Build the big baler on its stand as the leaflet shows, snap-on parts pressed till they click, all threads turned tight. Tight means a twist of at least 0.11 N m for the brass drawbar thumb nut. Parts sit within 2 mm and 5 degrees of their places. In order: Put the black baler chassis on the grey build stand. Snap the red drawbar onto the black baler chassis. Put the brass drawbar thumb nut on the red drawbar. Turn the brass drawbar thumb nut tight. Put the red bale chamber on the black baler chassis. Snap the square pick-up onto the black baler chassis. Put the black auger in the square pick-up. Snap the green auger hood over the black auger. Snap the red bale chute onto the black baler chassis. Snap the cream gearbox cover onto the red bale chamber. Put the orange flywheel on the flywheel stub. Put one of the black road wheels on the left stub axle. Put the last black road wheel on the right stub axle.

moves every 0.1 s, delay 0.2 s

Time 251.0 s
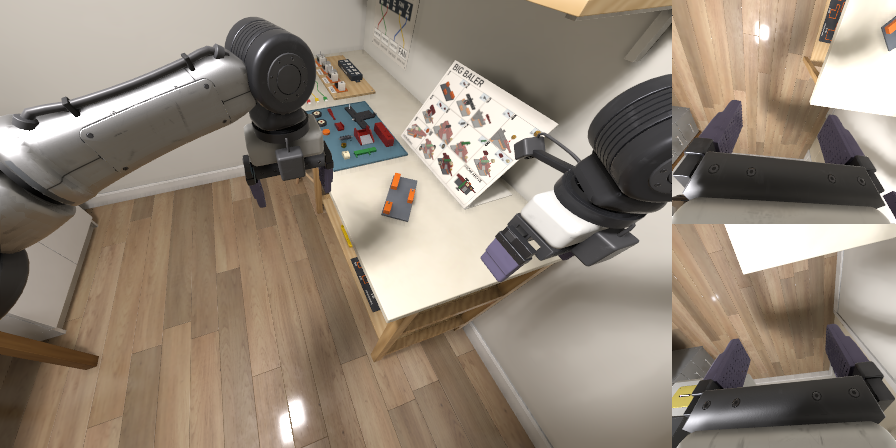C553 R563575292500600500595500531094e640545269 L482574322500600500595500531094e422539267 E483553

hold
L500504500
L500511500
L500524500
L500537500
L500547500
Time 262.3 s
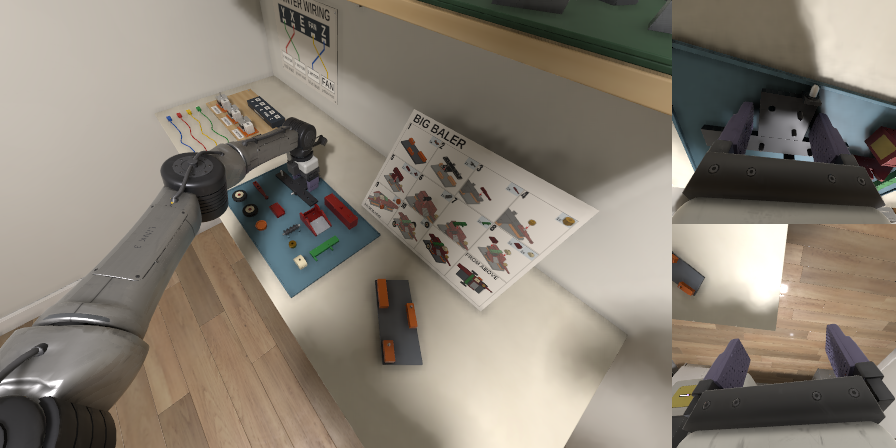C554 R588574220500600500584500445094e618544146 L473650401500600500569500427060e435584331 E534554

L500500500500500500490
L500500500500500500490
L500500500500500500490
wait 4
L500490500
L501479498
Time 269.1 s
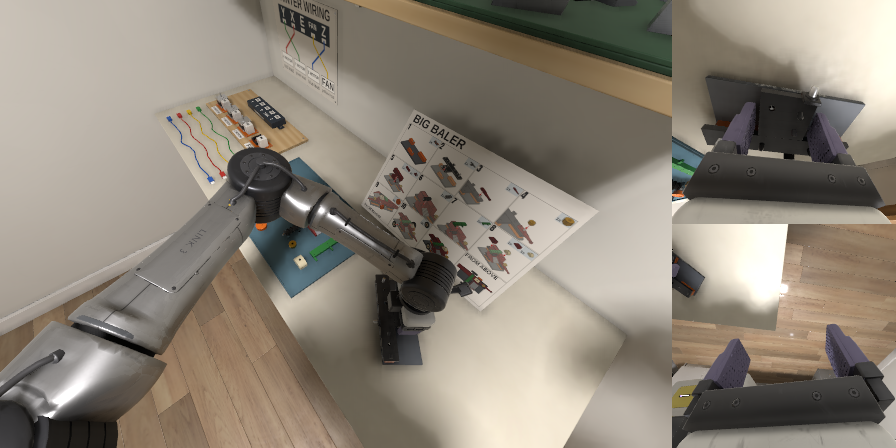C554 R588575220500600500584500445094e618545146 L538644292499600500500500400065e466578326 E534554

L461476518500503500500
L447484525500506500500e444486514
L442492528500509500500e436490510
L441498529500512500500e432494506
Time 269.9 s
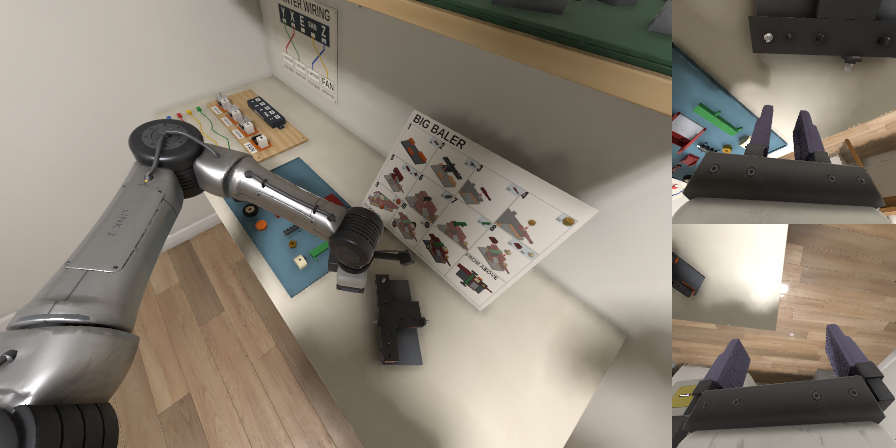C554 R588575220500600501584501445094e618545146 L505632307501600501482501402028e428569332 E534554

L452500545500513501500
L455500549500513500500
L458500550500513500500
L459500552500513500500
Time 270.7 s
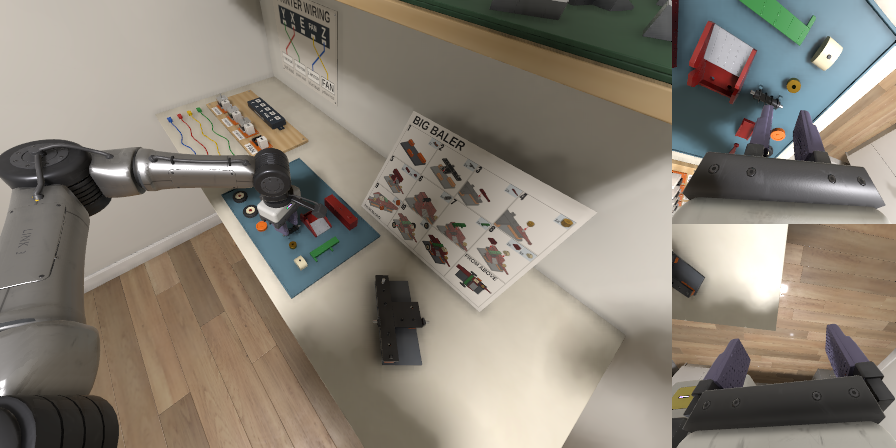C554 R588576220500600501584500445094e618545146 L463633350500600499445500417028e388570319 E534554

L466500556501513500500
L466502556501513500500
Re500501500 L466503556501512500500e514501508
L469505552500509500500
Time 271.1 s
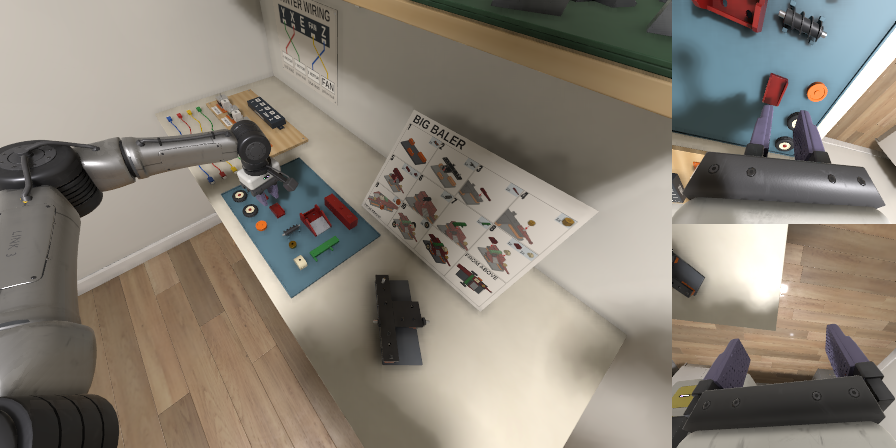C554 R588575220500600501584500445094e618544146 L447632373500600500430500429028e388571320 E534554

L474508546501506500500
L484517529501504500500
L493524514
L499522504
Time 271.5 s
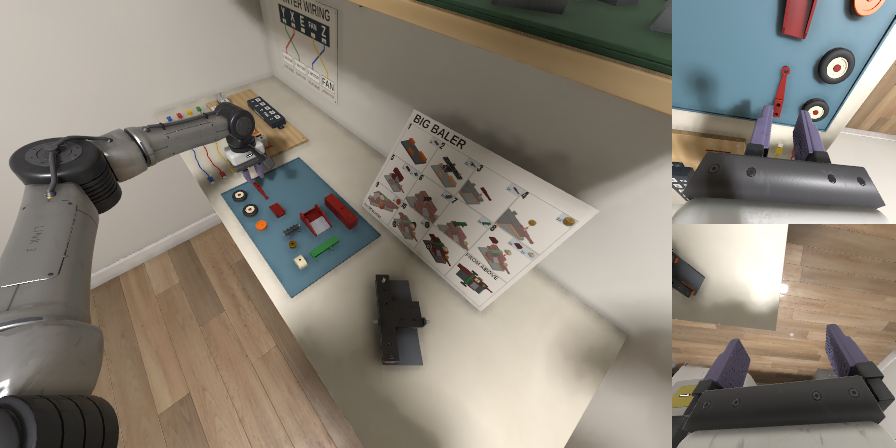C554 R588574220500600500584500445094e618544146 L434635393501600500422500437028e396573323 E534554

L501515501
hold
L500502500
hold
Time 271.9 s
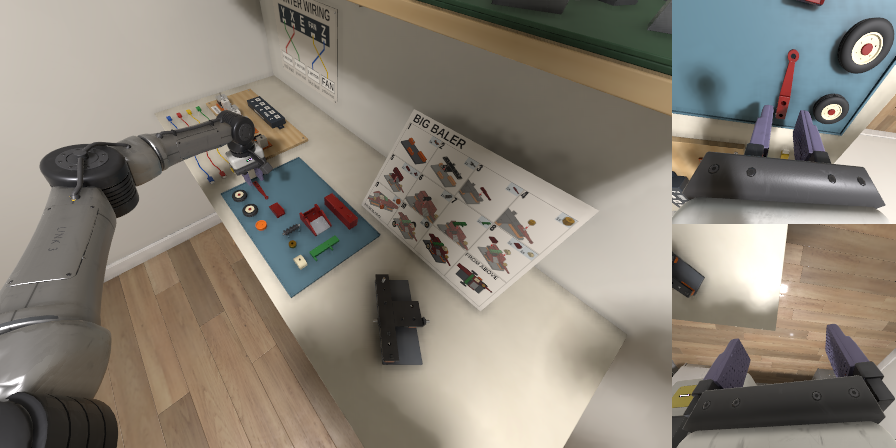C554 R588574220500600500584500445094e618544146 L433643395500600500421500438028e398576324 E534554

hold
L501505500
L501510500
L501514500
L501514501
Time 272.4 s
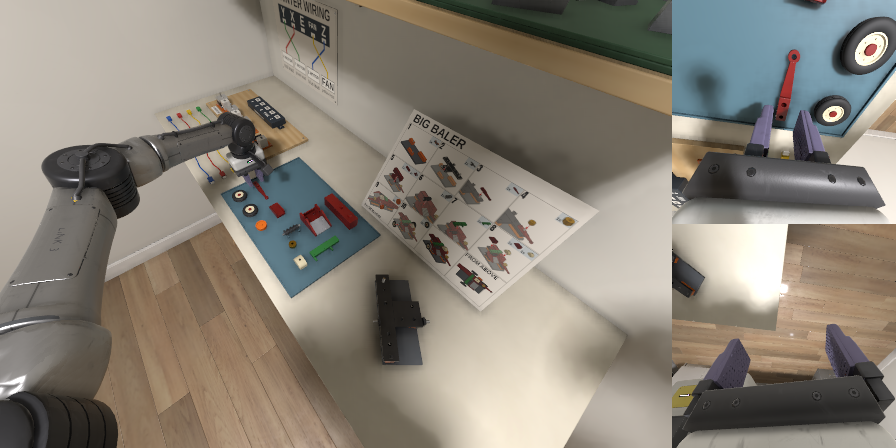C554 R588574220500600500584500445094e618544146 L433643395500600500421500438028e398576324 E534554

L501511500
L501505500
L500502500
hold
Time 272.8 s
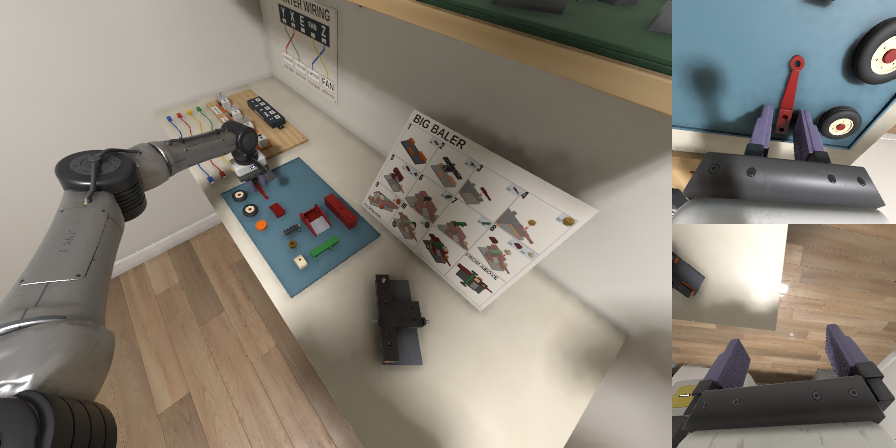C554 R588574220500600500584500445094e618544146 L434649395500600500421500438028e400579325 E534554

hold
L500500500500500501472
hold
hold
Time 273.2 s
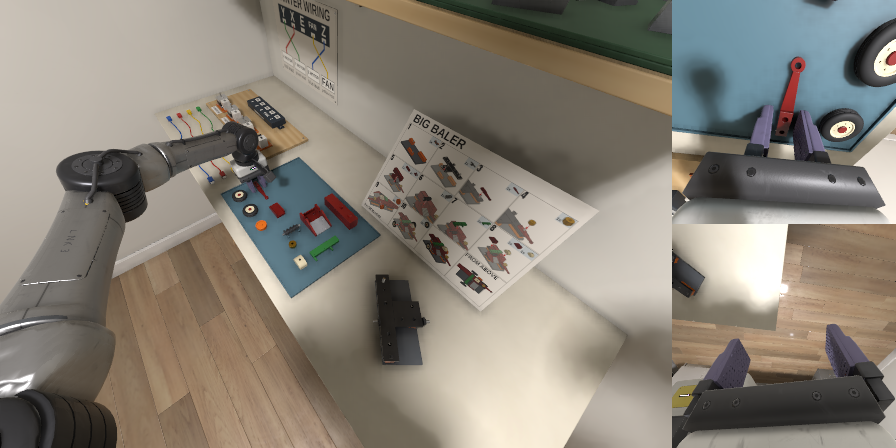C554 R588574220500600500584500445094e618544146 L434649395500600500421500438028e400579325 E534554

hold
hold
hold
hold
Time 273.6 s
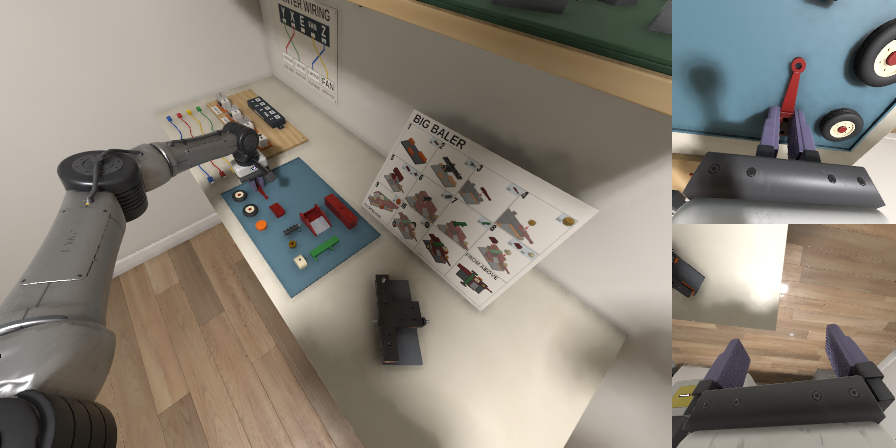C554 R588574220500600500584500445094e618544146 L434649395499600500421500438013e400579325 E534554

hold
L500490500
L501479499500499500500e495487499
L506466494500496500500
L514460487500492500500
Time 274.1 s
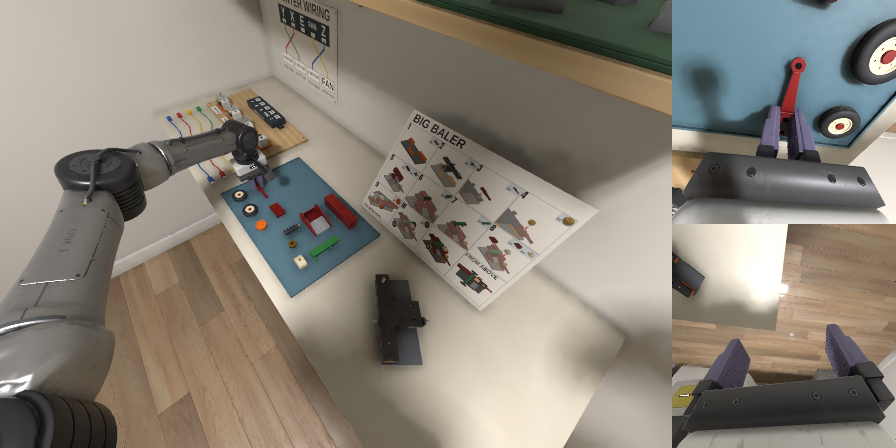C554 R588574220500600500584500445094e618544146 L434645395500600500422500438013e399576325 E534554

L525463476500483500500
L534472468499475500500
L538482464499471500500e496490498
L539489464500469499500e499491499
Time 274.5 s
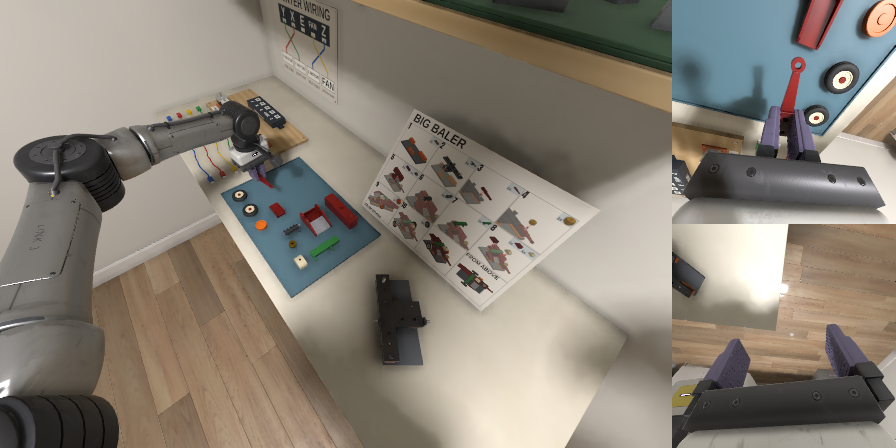C554 R588574220500600500584500445094e618544146 L443630386499600501438500421013e394569323 E534554

L538494464500469499500e504493502
L538497464499469500500
L539498464499468500500
L539500464499468500500
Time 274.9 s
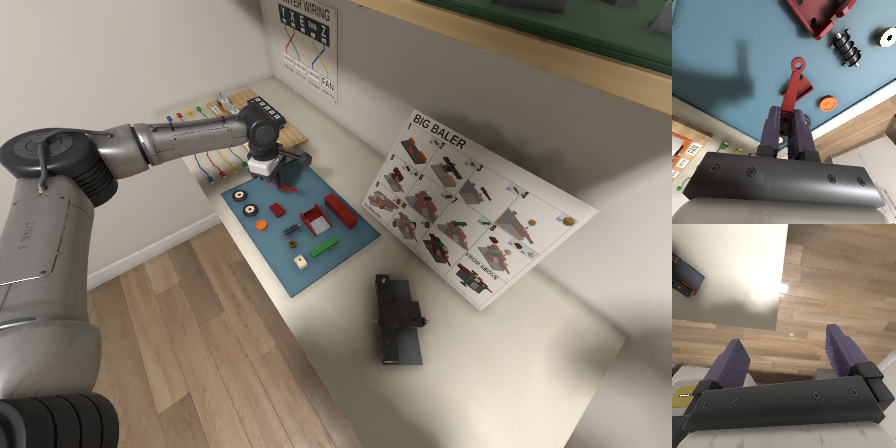C554 R588575220500600500584500445094e618544146 L459627371500600501479501402013e395567323 E534554

L538501463499468500500
L539501463500469500500e519496507
L539500464500469500500e524493508
L538500465500468499500
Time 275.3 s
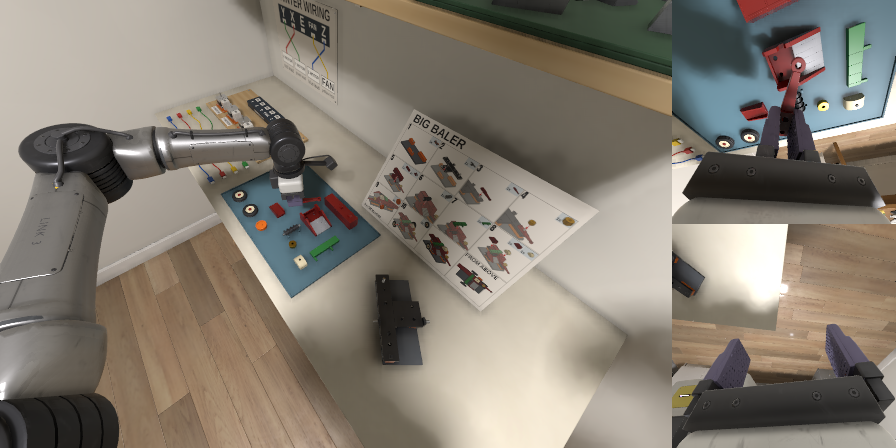C554 R588575220500600500584500445094e618544146 L476627356499600500525501403013e402566326 E534554

L538500464500468499500
L538500464500469500500
L538500464499469500500
L538501464499468500500e536498506
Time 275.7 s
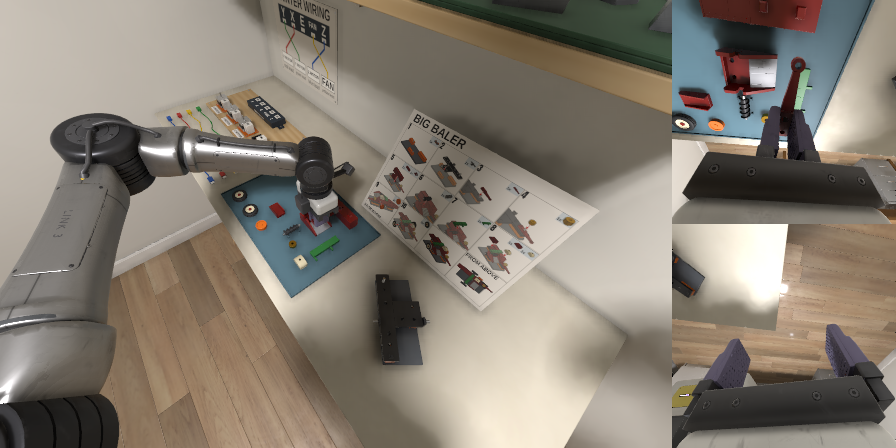C554 R588574220500600500584500445094e618544146 L490627343499600501561501421013e410565328 E534554

L538501464500468500500e537497505
L538500464500468500500e541497503
L539501464500469499500e542498501
L539503463500470500500e544499499
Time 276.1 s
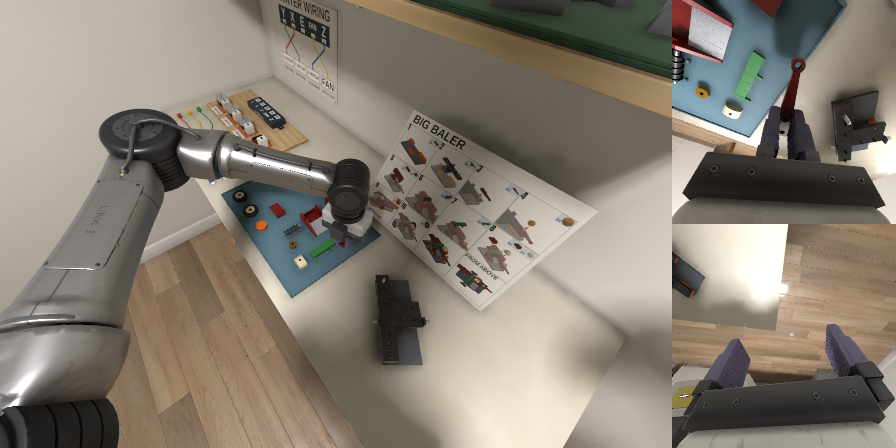C554 R588575220500600500584500445094e618544146 L509628325499600500593501462013e429564331 E534554

L537503464500476500500
L533507468500483500500
L522514479500490499500
L511520490
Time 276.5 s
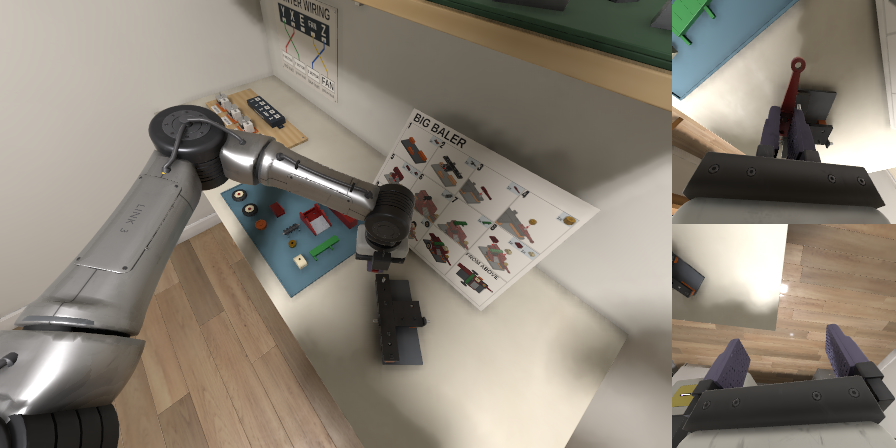C554 R588574220500600500584500445094e618544146 L524628311499600500600501496013e448564330 E534554

L503518497500499500500
L500512500
L500506501
hold
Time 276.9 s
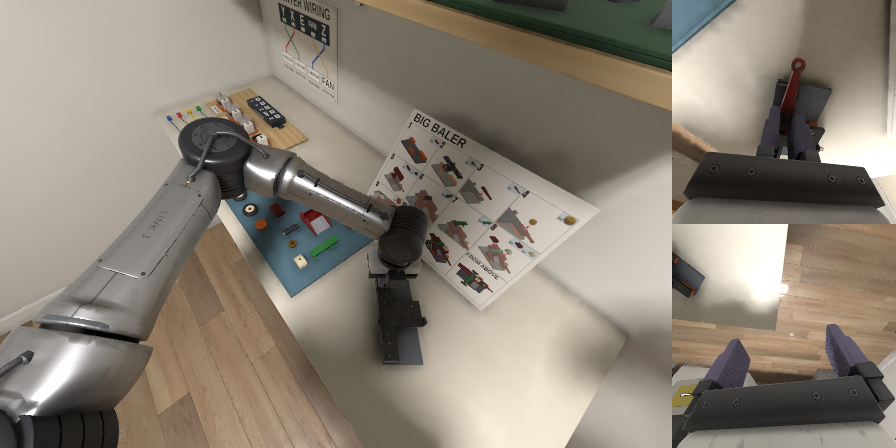C554 R588574220500600500584500445094e618544146 L527635308499600500600501500013e452568330 E534554

L500500500
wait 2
L500500500500498500500
L500501500500497499500
L500503500
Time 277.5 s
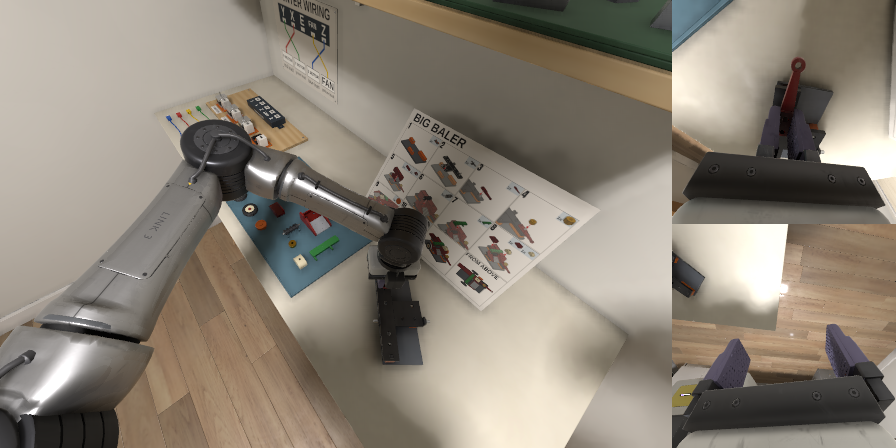C554 R588574220500600500584500445094e618544146 L527636308499600500600501501013e452568330 E534554

L500506500
L500507500
L500508500
L500509500
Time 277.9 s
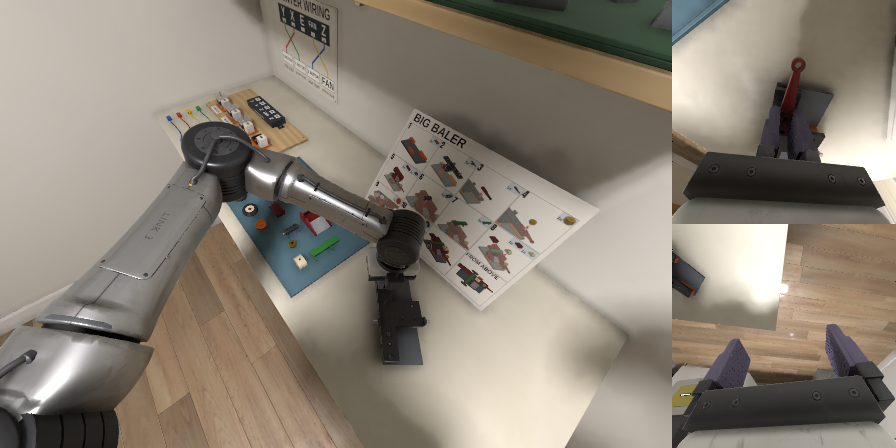C554 R588574220500600500584500445094e618544146 L527638308500600500600500503013e452570330 E534554

L500509500
L500508500
L500507500
hold
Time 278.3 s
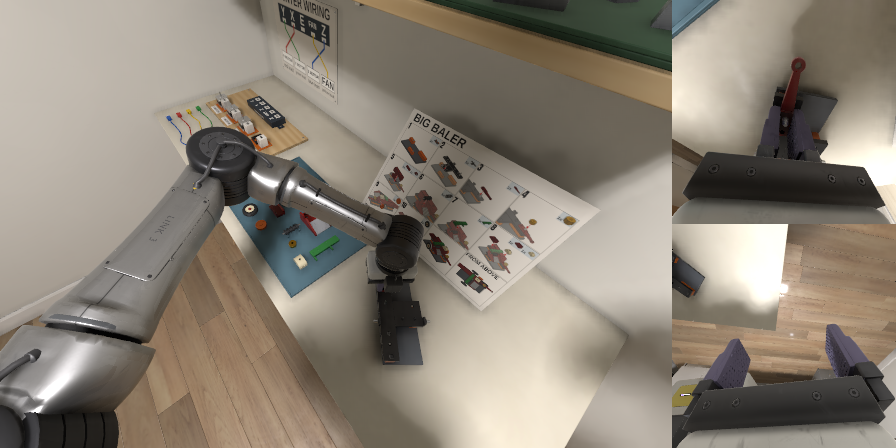C554 R588574220500600500584500445094e618544146 L527641308500600500600500503013e452572330 E534554

hold
hold
L500504500500500501510
hold
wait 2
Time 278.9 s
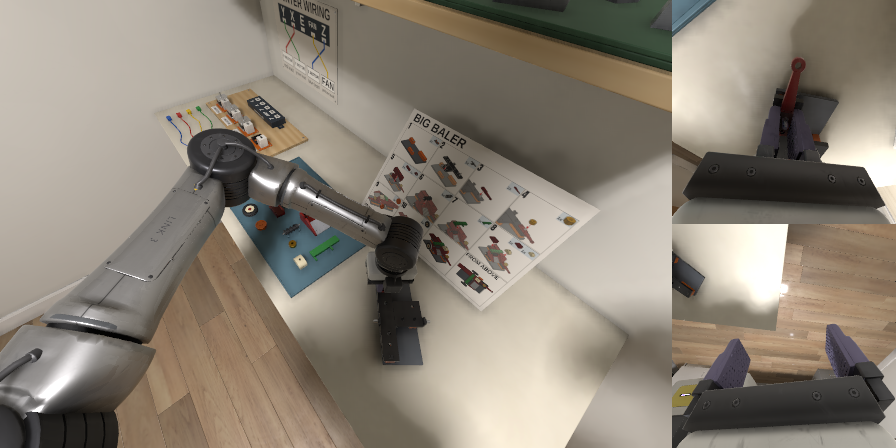C554 R588574220500600500584500445094e618544146 L527642308500600500600500503013e452572330 E534554

hold
hold
hold
L500502499
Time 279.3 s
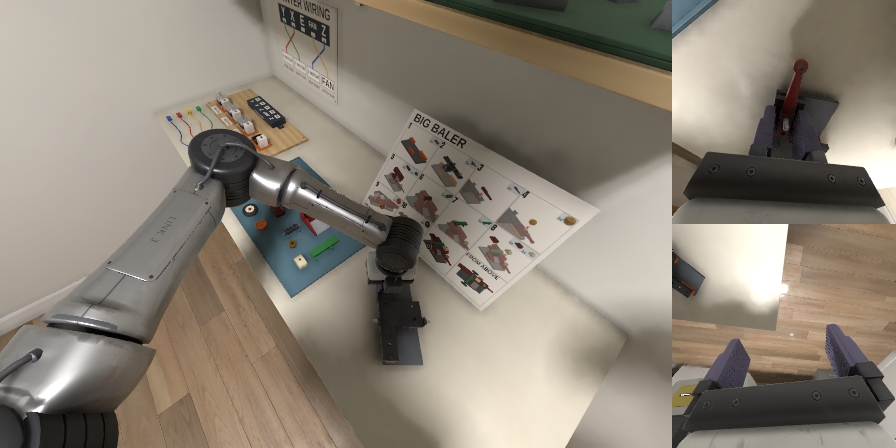C554 R588574220500600500584500445094e618544146 L527642308499600500600501503023e452572330 E534554

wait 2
L500499499
L500494499500500500512e500494500
L500485499e499489501
L497478502e494486501
L481476511500498500500e475484504
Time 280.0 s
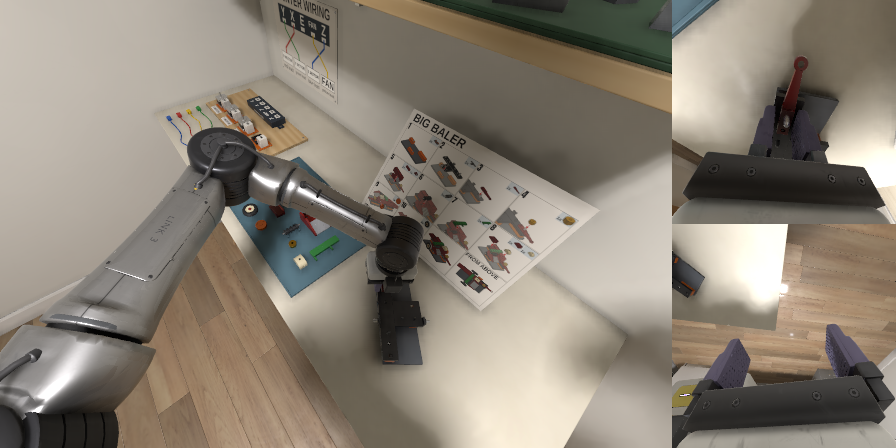C554 R588575220500600500584500445094e618544146 L527640308500600500600500503023e452571330 E534554

L462477521500496500500e457485505
L448484528500494500500e442490504
L443492531500492500500e438494500
L442498531500491500500
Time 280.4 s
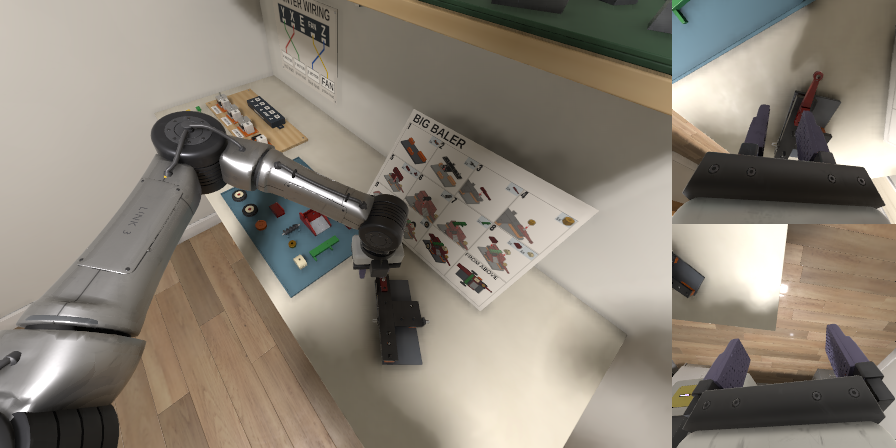C554 R588574220500600501584501445094e618544146 L514631315500600500600500508035e436565331 E534554

L442499531500491500500
L441501531500492501500
L442504531500492501500e445503485
L447508528500492500500e450504483
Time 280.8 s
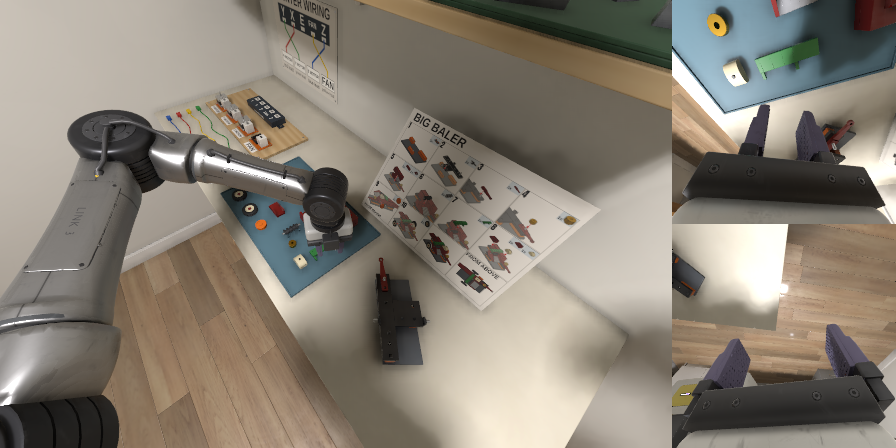C554 R588574220500600501584501445094e618544146 L489629329500600500598500521035e409565328 E534554

L455512524500493500500e460506484
L472520515e478509491
L489525507500498500500e495508498
L499523502
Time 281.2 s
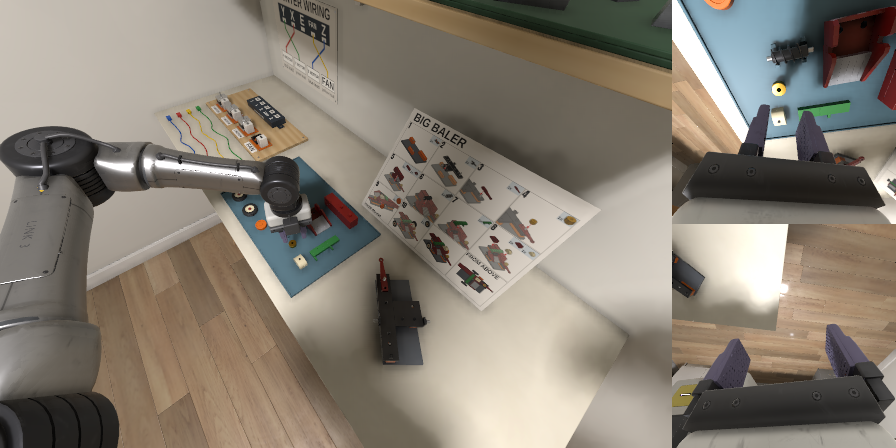C554 R588574220500600500584501445094e618544146 L470635338500600500596500529035e393568322 E534554

L500515500
L500506500
hold
hold
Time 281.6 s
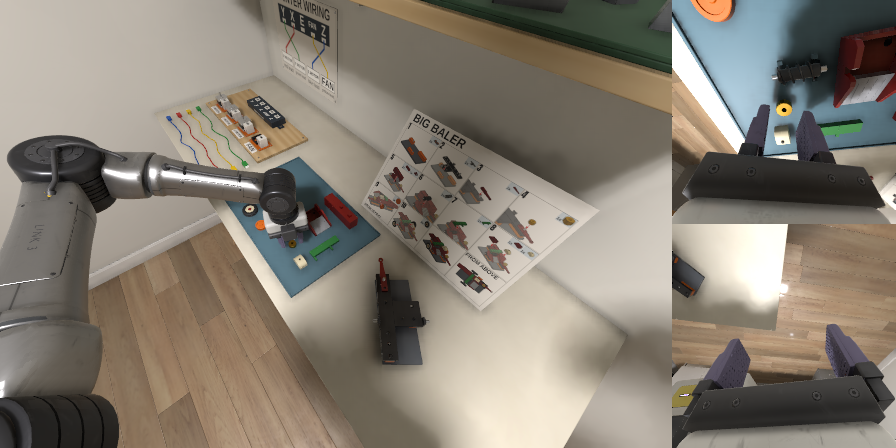C554 R588574220500600500584500445094e618544146 L469642339500600500595500530035e393570322 E534554

hold
L499505500
L499509500
L500513500
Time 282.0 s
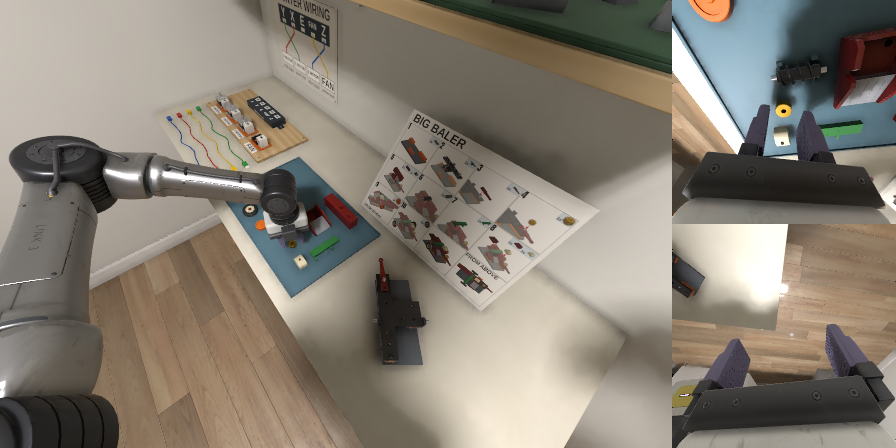C554 R588574220500600500584500445094e618544146 L469643339500600500595500530035e394570322 E534554

L500513500
L500510500
L500506500
hold
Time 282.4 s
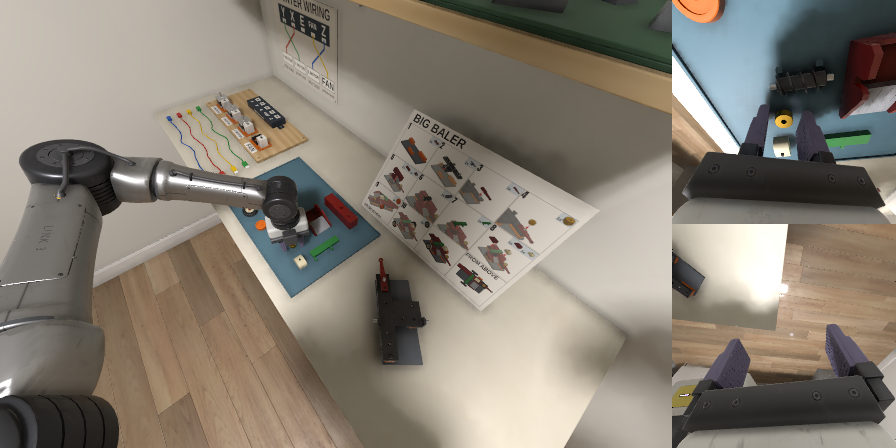C554 R588574220500600500584500445094e618544146 L469648339500600500595500530035e394572323 E534554

hold
L500500500500500500465
hold
hold
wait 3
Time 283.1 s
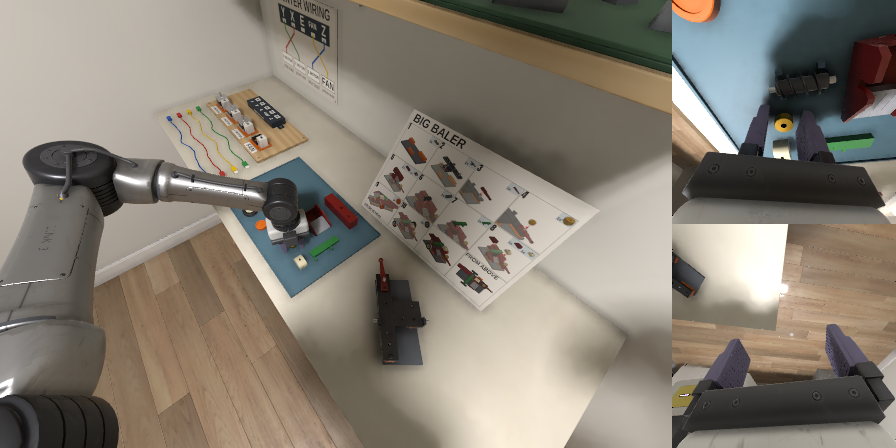C554 R588574220500600500584500445094e618544146 L469648339500600500595500530030e395573323 E534554

hold
hold
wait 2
L500490500
L501479500
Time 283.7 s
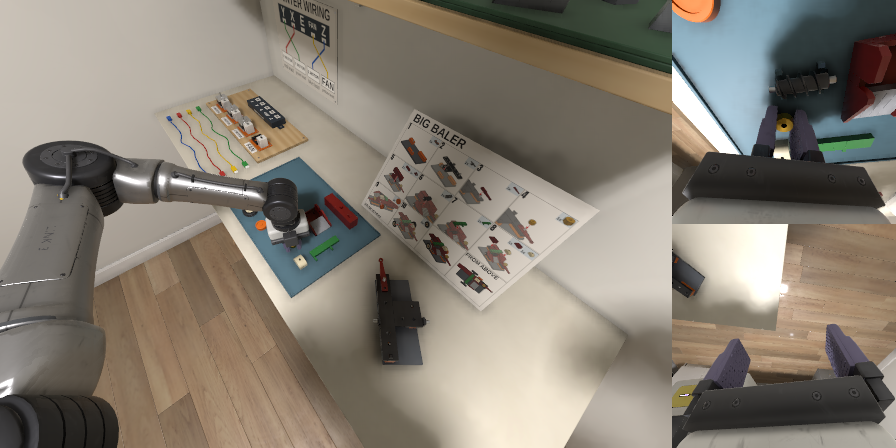C554 R588574220500600500584500445094e618544146 L469648339500600500595500530019e395573323 E534554

L506466497500499500500
L515459492500496501500e507483503
L530461485500493501500e522482509
L543469479500491500500e534485513
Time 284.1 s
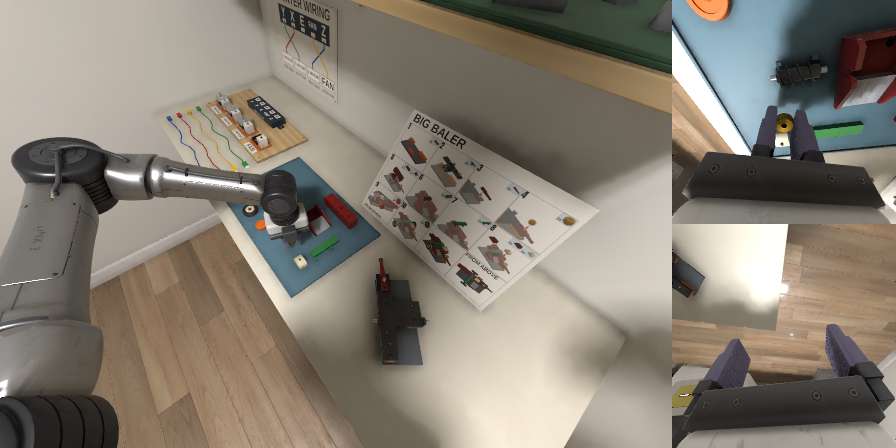C554 R588574220500600500584500445094e618544146 L471638338500600500595500531019e395568323 E534554

L550481475500490500500e545491515
L553488473500489500500e551492514
L554496472500489500500e554495512
L554499472500490500500e558496508
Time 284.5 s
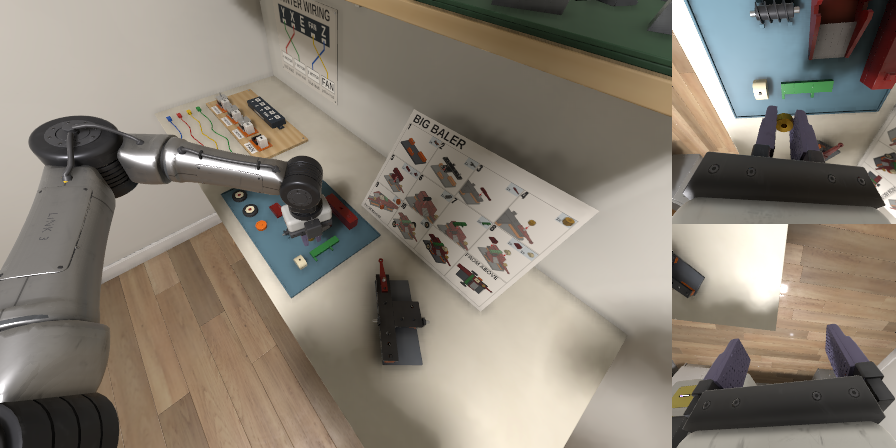C554 R588575220500600500584500445094e618545146 L489627329499600500590500544019e412564329 E534554

L555500472500490499500
L553503473500490499500
L548504475499491499500
L541507479499493500500
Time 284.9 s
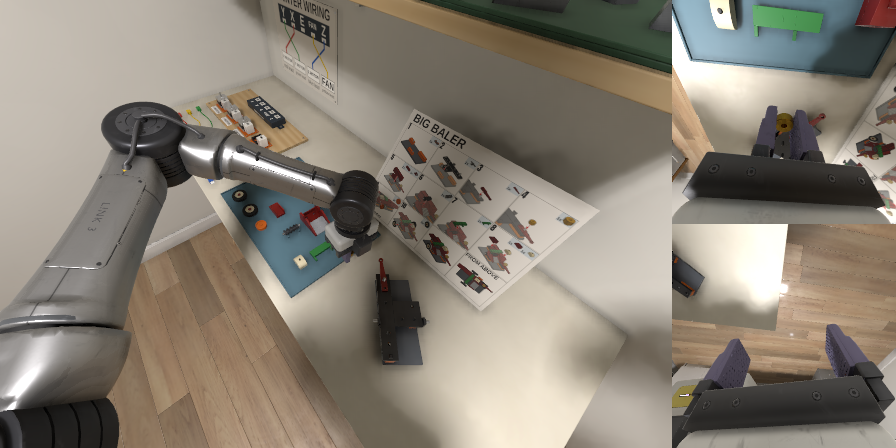C554 R588574220500600500584500445094e618544146 L513626317500600500582500558019e437562331 E534554

L526514487500496500500
L512520494e516508498
L502519499
L500512501
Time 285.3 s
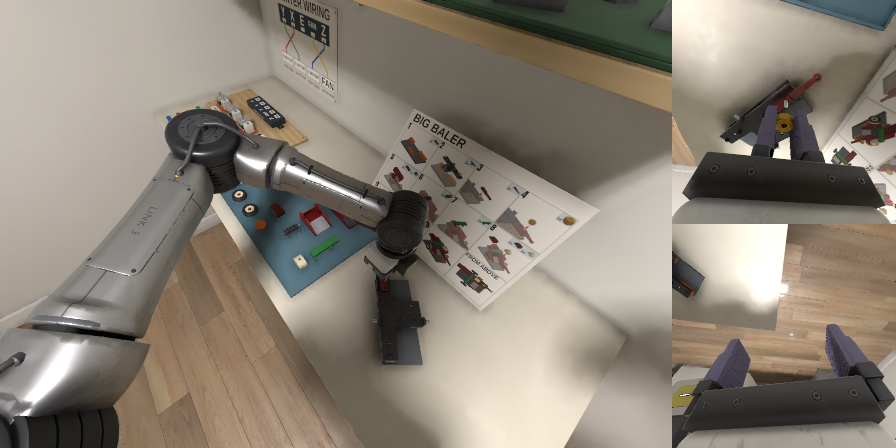C554 R588574220500600500584500445094e618544146 L527630310499600500577501564019e451566330 E534554

hold
L500501500
hold
hold
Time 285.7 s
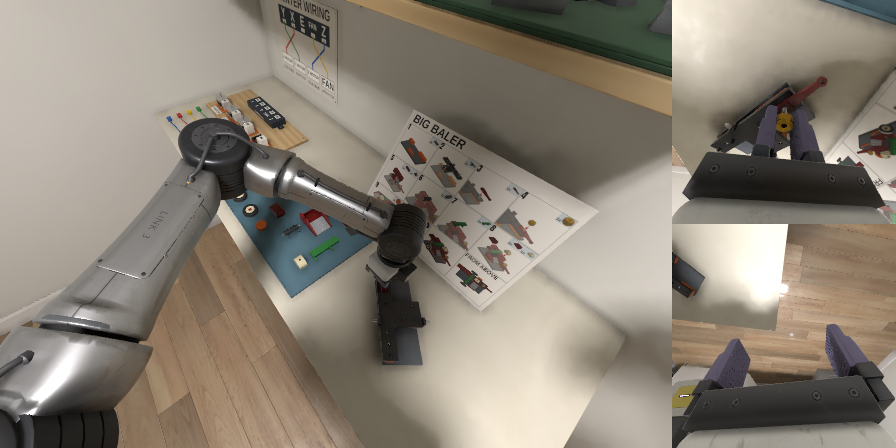C554 R588575220500600500584500445094e618544146 L528635310500600500577500564019e451568330 E534554

L500501500
L500502500
L500504501
L500506501
L500508500
L500508499
